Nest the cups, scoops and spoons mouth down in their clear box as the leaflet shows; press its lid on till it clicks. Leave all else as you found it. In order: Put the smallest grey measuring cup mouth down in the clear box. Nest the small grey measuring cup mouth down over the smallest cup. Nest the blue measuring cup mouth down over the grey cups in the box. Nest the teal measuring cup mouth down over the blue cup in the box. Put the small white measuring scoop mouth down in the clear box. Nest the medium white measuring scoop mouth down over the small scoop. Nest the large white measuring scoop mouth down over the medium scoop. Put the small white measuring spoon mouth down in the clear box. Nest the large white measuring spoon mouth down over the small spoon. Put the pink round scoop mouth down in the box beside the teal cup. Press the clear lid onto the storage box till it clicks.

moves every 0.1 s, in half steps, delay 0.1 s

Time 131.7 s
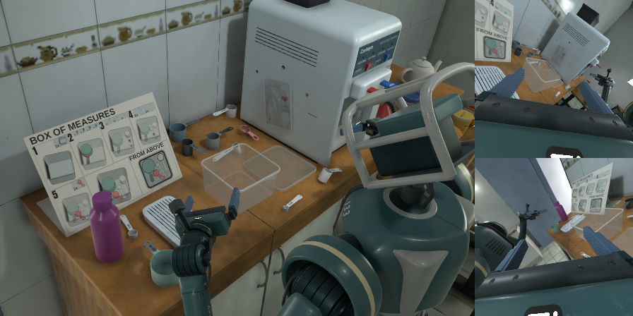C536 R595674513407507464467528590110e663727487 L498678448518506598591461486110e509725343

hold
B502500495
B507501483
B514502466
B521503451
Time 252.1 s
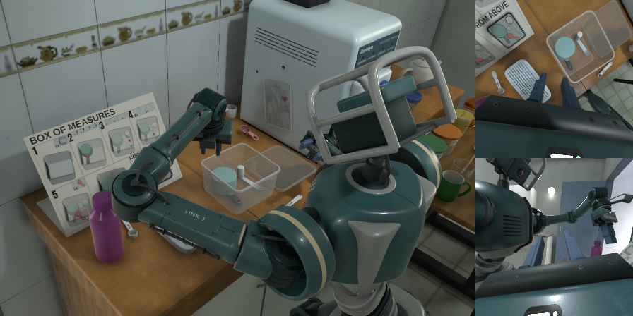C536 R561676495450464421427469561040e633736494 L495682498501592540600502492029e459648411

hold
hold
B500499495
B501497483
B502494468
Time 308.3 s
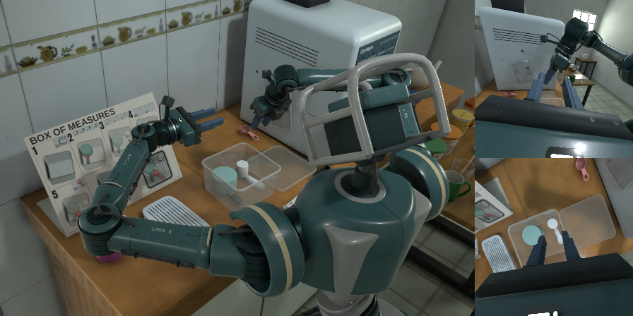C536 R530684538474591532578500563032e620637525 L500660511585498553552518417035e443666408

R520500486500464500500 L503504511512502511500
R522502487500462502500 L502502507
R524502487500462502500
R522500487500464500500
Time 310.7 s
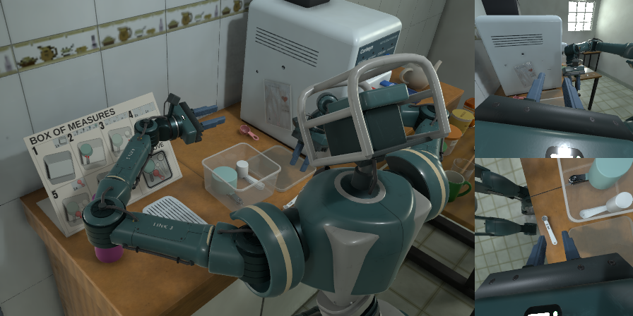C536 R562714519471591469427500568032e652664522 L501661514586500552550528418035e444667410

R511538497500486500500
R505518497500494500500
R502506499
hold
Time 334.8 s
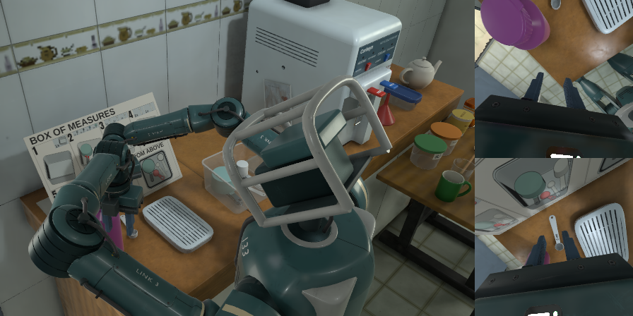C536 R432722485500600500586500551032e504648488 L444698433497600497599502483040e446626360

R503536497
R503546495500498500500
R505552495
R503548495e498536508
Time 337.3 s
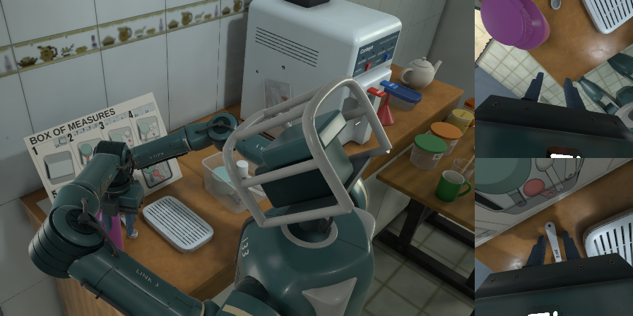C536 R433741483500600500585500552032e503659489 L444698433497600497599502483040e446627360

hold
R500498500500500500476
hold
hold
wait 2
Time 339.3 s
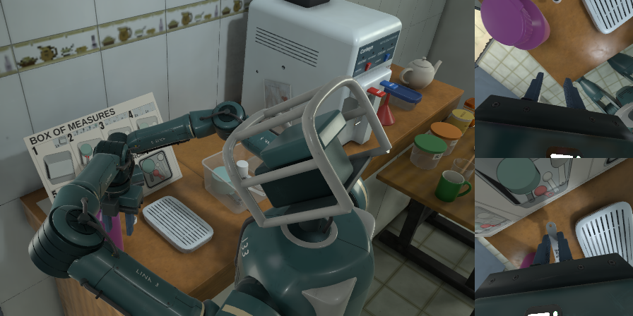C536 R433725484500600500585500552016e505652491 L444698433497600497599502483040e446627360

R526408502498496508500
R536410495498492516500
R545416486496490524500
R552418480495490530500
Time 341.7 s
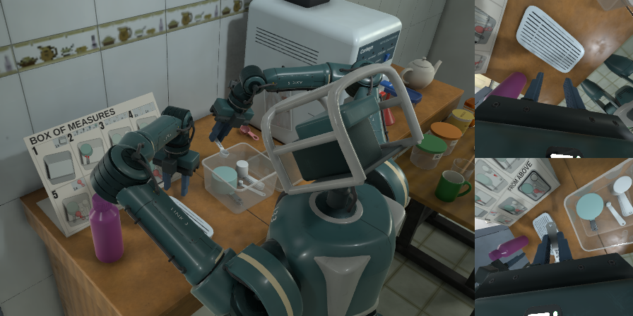C536 R497682512458591502582536545015e593630519 L474698472496600497591502459040e457627400

B501494487
B502487473
B501478458
B501472448
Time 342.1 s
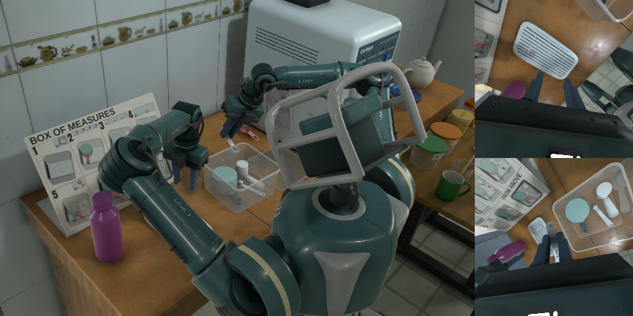C536 R506682518459591505585536540015e602630520 L480698480497600498588502453040e459627408

B501471445
B502473448
B502477456
B501483469
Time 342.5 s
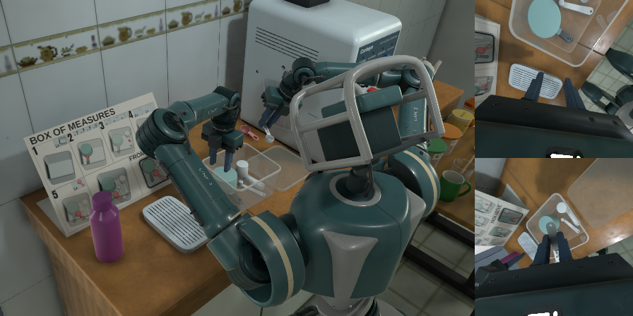C536 R535682535460591511590536526015e629630521 L504698502496600498580502439040e470627434

B500492485
hold
hold
hold
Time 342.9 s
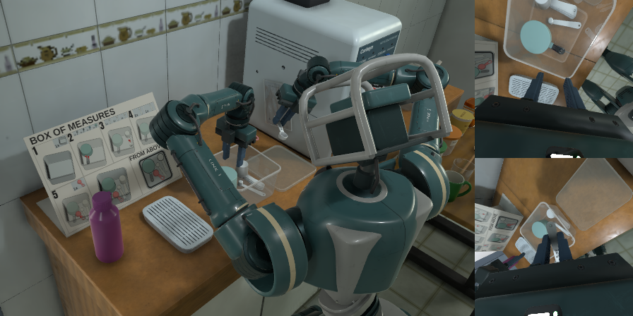C536 R542682538461591513591536522015e639630520 L510698506496600498577502436040e476627443

hold
hold
hold
R497498497503498503500 L500498500499498496504
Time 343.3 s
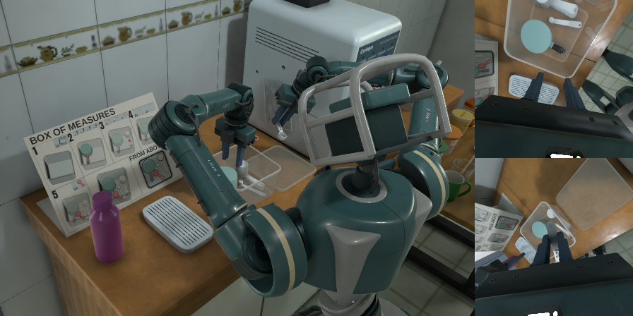C536 R542682538461591513591536522015e639630520 L510698506496600498577502436040e475627443

R491496496506494508500 L500498500499496489500
R485492492511492515500 L498496500499492479500
R480490491514488520500 L498492500498490473500
R474488487517486525500 L500490498498488468500
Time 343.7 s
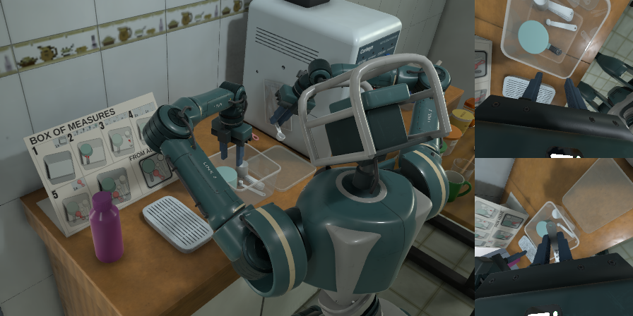C536 R539680537451585517585543531015e641632520 L510696506510599497580490440044e471630441

R474488487518484527500 L500490500496486466500
R475488485520484528500 L498490500497486464500
R475488485518486525500 L498490500498488465500
R473486485518486525500 L498488500498488465500
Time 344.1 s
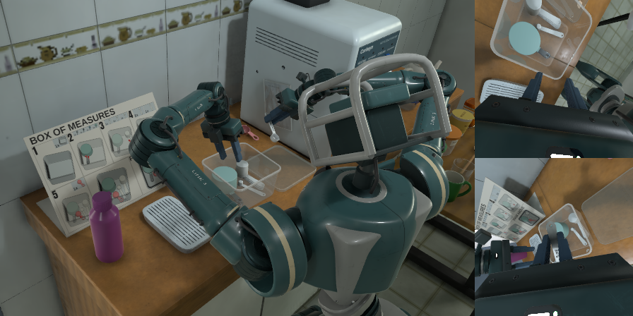C536 R534677534433571521571553547015e646635520 L510694506536593497580468449044e463637437

R475486485518484527500 L498488500496486466500
R475484484518484527500 L498488501496486466500
R475484484520484528500 L500488502497486464500
R475486484520484526500e505516503 L498488501497486464500
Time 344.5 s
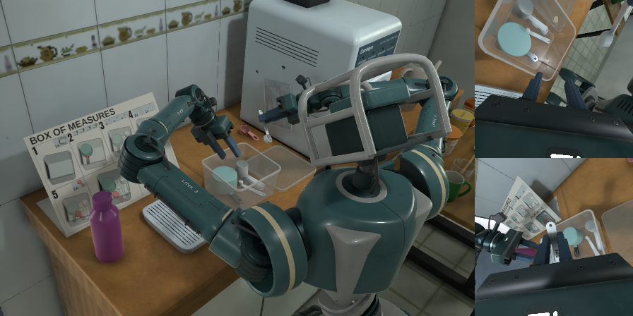C536 R529674530419555521555558560015e648638520 L510692506557582499574448457044e459642434

R477486484518484525500 L496486501498486465500
R478484482518484525500 L496486501498486465500
R476486480518484525500 L498486501496488466500
R478486482518484527500 L496486501496488466500e485530484
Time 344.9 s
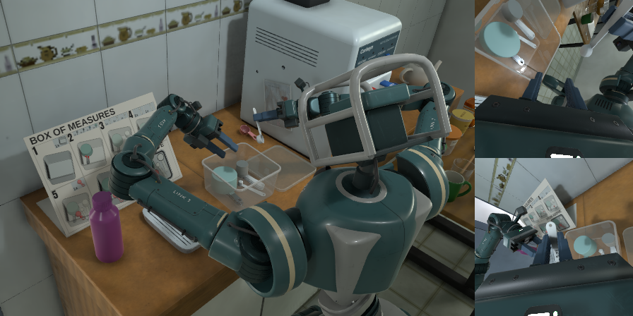C536 R523671526407533516533557576015e649646523 L509688506578562505560427467044e453652429

R478486482518484527500 L493484502498486465500e484528480
R478486480520484526500 L495484503498486465500
R478484480520484526500 L494486500496488466500
R478484482518484527500 L493484502496486466500
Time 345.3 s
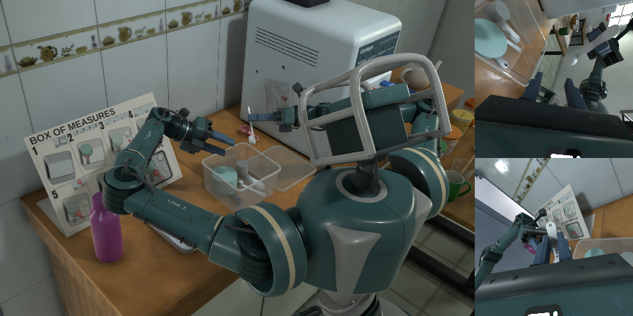C536 R518668522401514508514551585015e648656525 L508685507590542512544414474044e451657425

R480486483518486527500e482590508 L493484502498486465500e491520487
R482488481518486525500e479586503 L491484502498486465500e488536481
R483488484517486523500e480574499 L491484502498486467500
R487490486512490517500 L489486501496488466500
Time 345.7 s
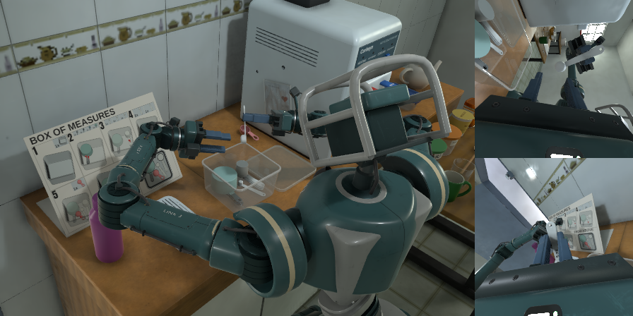C536 R514664517400492496493538592015e643677527 L506681508596515523519404480044e448667420

R492494492507494512500 L491486502498490468500
L493492502499492479500
R499500498 L498494501499494485500
L500496500
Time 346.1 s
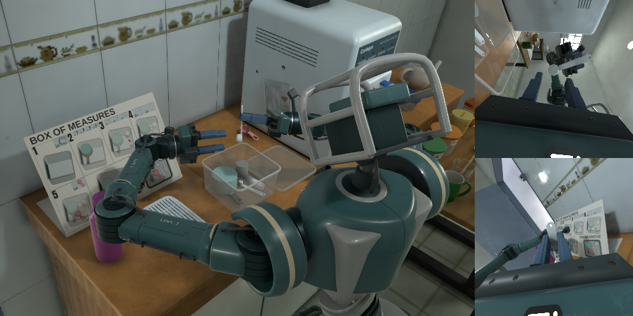C536 R513663516401487493489535593015e641682526 L505679508596499528504402482044e447671417

hold
hold
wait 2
Re496506499
Re499514498
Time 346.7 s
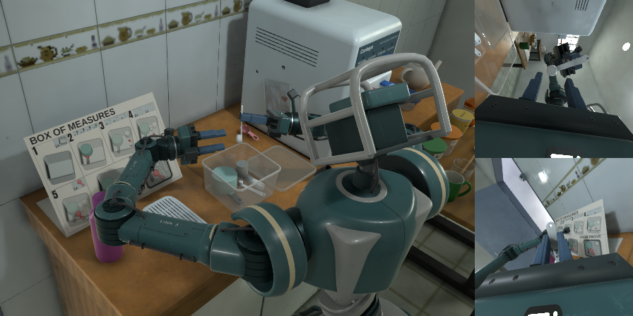C536 R513663516401487493489535593015e641682526 L505678508596497529502402482044e447672417

Re497518497
Re495516497
Re497522495
Re493524494
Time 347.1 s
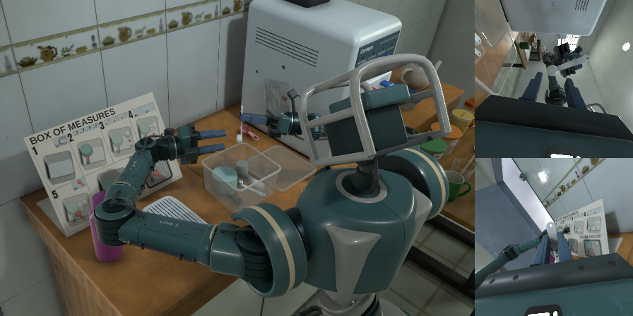C536 R513663516401487493489535593015e641685526 L505678508596497529502402482044e447672417

Re494532492
Re490536491
R499500498e486544488
Re480556483
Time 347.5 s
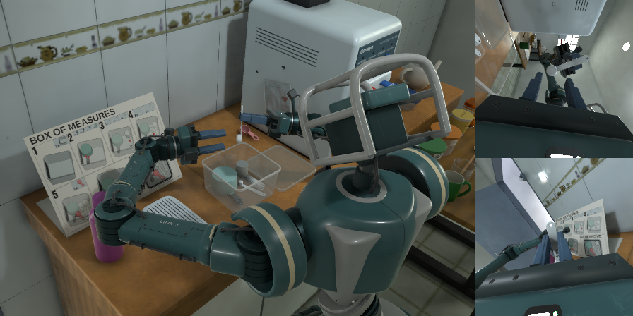C536 R513663516401487493489535593015e639692524 L505678508596497529502402482044e447672417

Re475566475
R500502500e466572469
R499502498500498500500e458576463
Re449576456
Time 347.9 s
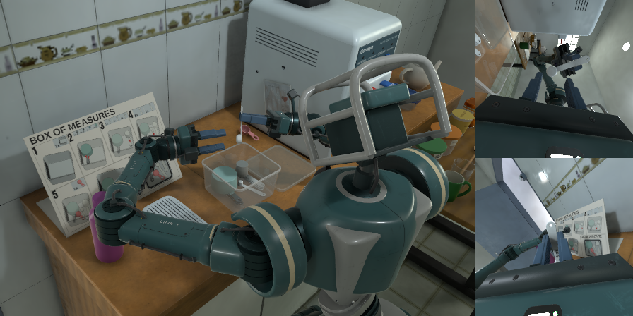C536 R513663516401487493489535593015e631709517 L505678508596497529502402482044e447672417

Re440574450
Re447558456
hold
R500500500 L500500500
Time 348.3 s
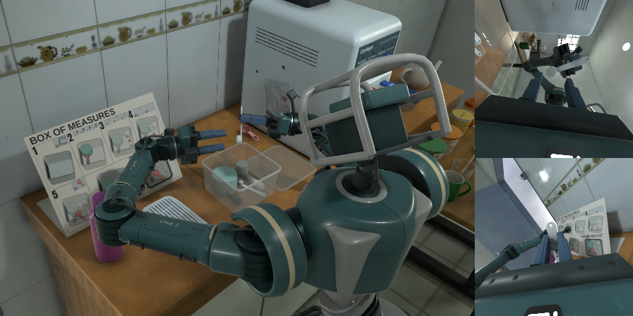C536 R513663516401487492488535593015e622720510 L505679508596497529502402482044e447672417

hold
hold
L506502500499498498500
L515504499499494498500
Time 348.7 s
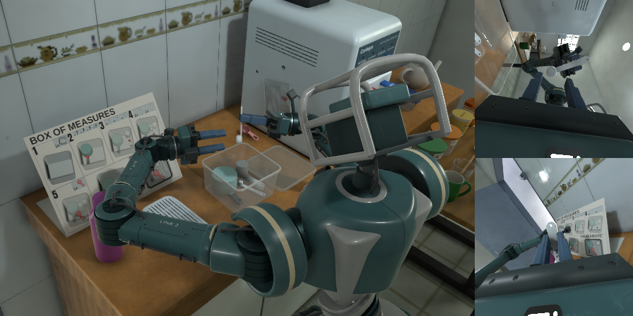C536 R513663516401487493489535593015e622721509 L505679508596497529502402482044e447672417

L524508502499492498500
L532508504499490496500
L539506508
L538502512499496498500
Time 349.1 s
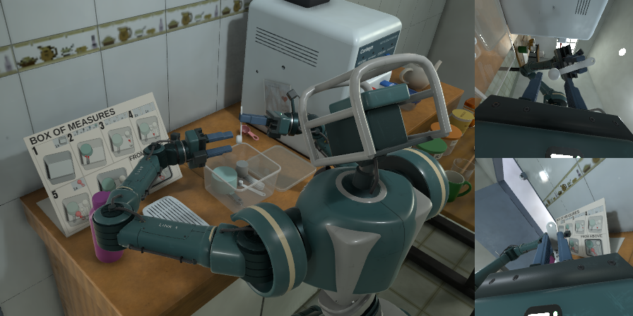C536 R513663516401487493488535593015e622721509 L511680508594495535501401483044e447674415

L530500512
L519500507
hold
L502500500
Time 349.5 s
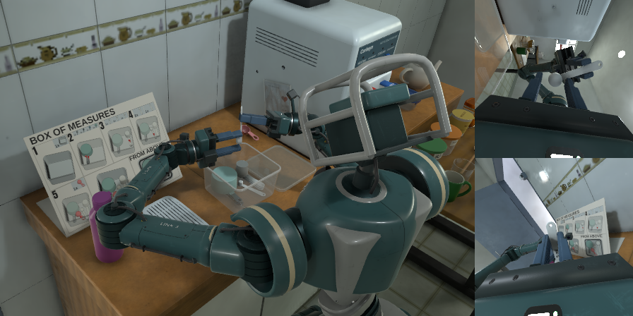C536 R513663516401487493488535593015e622721509 L517680510593494536500401484044e447675417

L500500500500500500471
hold
hold
hold
hold
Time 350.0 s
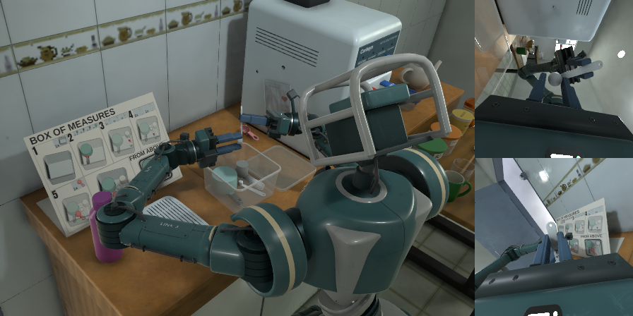C536 R513663516401487493489534593015e622721509 L517680510593494536500401484026e447675417

hold
hold
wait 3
R500498500498500500517
L500502500
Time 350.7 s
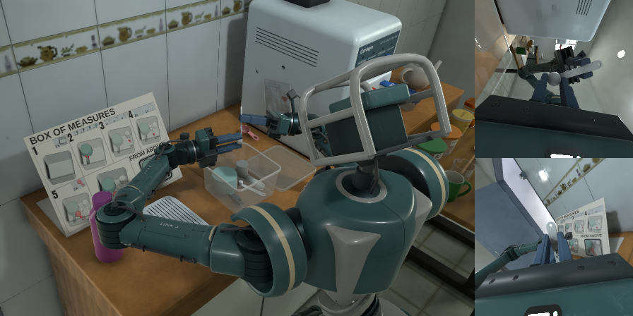C536 R513663516401487493489534593015e622721509 L517680510593494536500401483025e447675417

hold
hold
R506504501
R518506502
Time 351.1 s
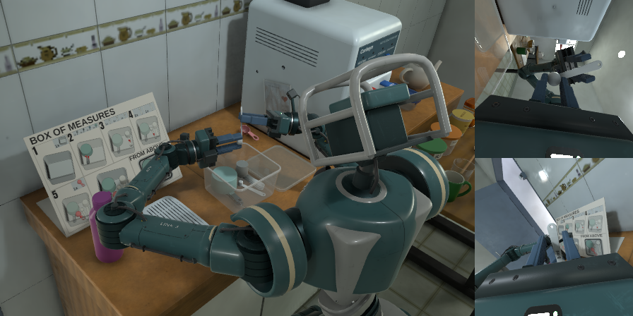C536 R513663516401487493489535593032e622720509 L517680510593494536500401484025e447675417

R528510511500502498500 L498500500
R534520527498506491500 L492500498
R530534545496512483540 L488504497503504505500
R521546563498518475540 L486508497505508512500
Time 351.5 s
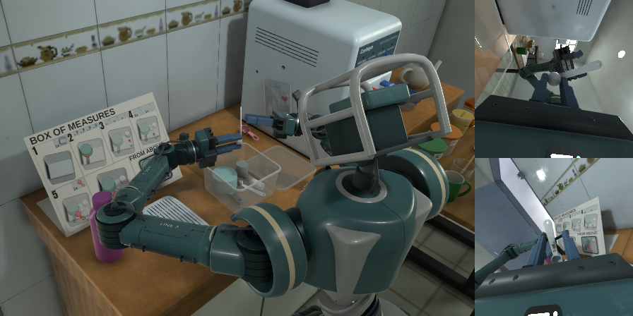C536 R519666520400492496493536593033e630720509 L516680510593494535500401483025e447675417

R512554575497520470540 L491512502506510518500
R509556579495520470533 L497518505508512525500
R509556579493522469500 L502520509511516530500
R511556579494522468500 L503520511511518530500
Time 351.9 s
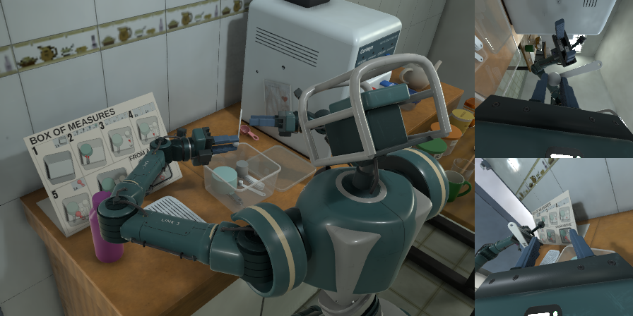C536 R522678536402514511515538591069e633715512 L514683511596507527514404477025e449671422

R512556577496522468500 L503520511511516530500
R510556577496522468500 L501518511511516530500e514468534
R512556577496522468500 L502518509511516530500
R512554575496522468500 L501520511511516530500
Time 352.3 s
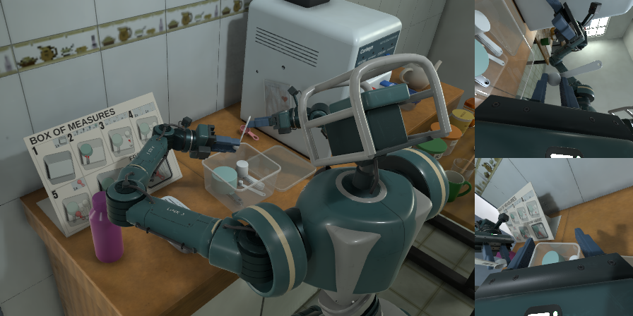C536 R523689552409535524537536586080e632711516 L515687513595524518529410467025e451667428

R512554575496522468500 L501522511511518530500
R514554576495522470500 L501520511511518530500
R516556576495522470500 L501520511513516530500
R517554574496522468500 L499520512513516530500
